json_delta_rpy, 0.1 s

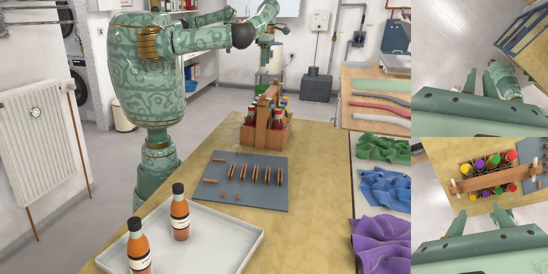R 503 -52 1191, 0 0 -100, -45 -89 0, 60. L 414 494 1160, 0 0 -100, 3 -100 0, 16. Base. Camera 166 -1339 1440, 5 91 -42, 100 -6 -2

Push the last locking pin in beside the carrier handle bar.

{"done": true}
